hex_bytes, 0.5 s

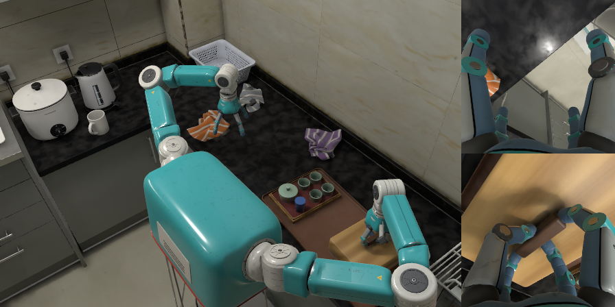R 371 1108 758, 0 100 0, -51 0 86, 11, tips 0 -12 122, 38 0 122, 0 13 122, -38 0 123. L -69 1017 1233, 0 100 1, 59 1 -81, 126, tips 0 73 123, 73 0 123, 0 -73 123, -73 0 123. Base. Camera 1259, -5 69 72, 100 7 0

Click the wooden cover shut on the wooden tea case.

7E2BB0789800800800FFF800800800800800800800800800800800800800800800800800800000800800800800800800800800800800800800800800800
